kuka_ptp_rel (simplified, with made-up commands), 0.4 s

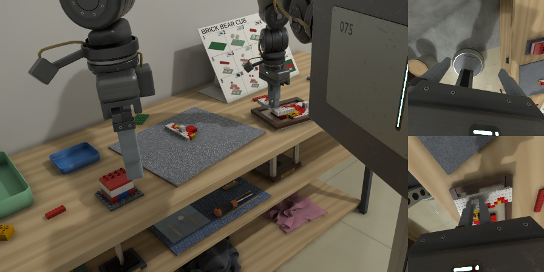R joints -2 120 -102 120 13 0 -106, 13 -632 73, 0 0 -100, 17 -99 0, 15. L joints 143 -11 -134 93 -30 48 -159, 485 -23 331, 0 0 -100, 0 -100 0, 110. Torso joints 718. Base. Camera 474 467 594, -17 -87 -47, -97 24 -8

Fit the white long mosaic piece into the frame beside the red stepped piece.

R: PTP_REL {A1 0.10, A2 -0.79, A3 -0.17, A4 -0.34, A5 0.15, A6 -0.39, A7 -0.56}
R: GRIP(0.0)
